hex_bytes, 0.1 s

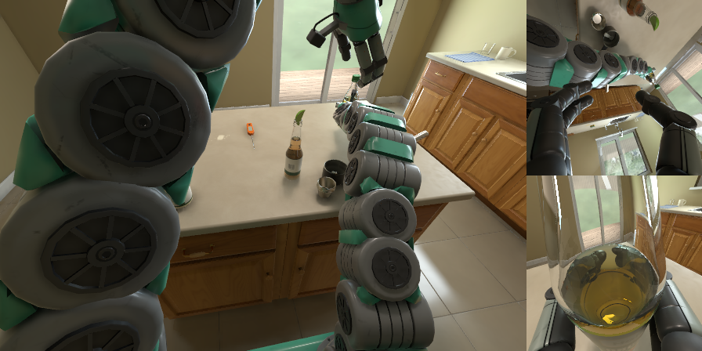R 406 459 1001, 35 23 91, 93 -2 -36, 7, tips 0 -17 142, 12 6 142, -12 8 143. L 189 138 485, 38 82 43, -35 -30 89, 60, tips 0 39 145, 12 -38 147, -12 -38 147. Camera 584, 0 67 74, 100 0 0

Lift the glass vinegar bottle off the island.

86B814711856835799FFF8008008008008008008008008007FF7FF800800800801845800800800800800800800800800
